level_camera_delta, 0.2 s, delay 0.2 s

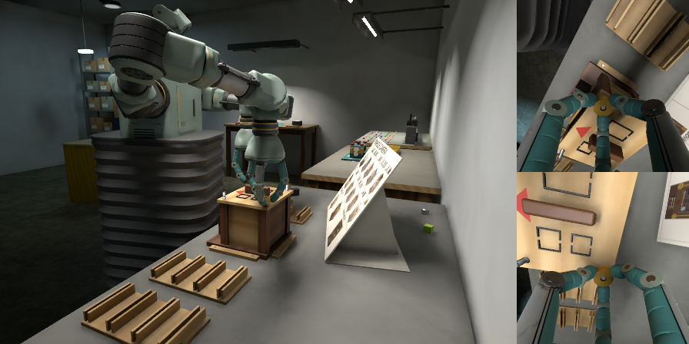R 16 229 752, 0 100 0, 69 0 -73, 22, tips 0 -18 146, 17 10 147, -16 10 146. L -21 230 935, 1 100 0, 78 -1 62, 21, tips 0 18 146, 16 -9 146, -18 -10 146. Base. Camera 387, 0 22 98, 100 -1 0

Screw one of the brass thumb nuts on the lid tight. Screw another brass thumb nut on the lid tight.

R500500500500625500485t500510496i485492493m511492494 L499500499500624501485t500490495i487508493m513507494 B500500500
